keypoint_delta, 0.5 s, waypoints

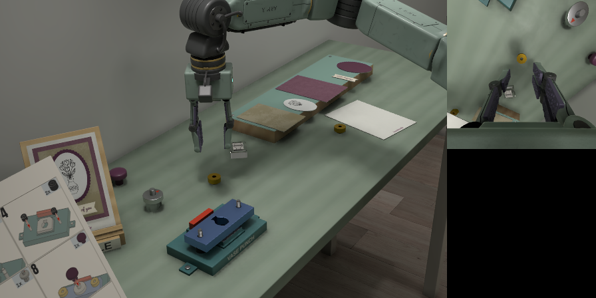R -45 568 1070, 0 100 0, -100 0 7, 43. Base. Camera 660, -2 48 88, 100 4 0

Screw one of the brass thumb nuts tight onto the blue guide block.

R498572488500499512500499489 B500500500
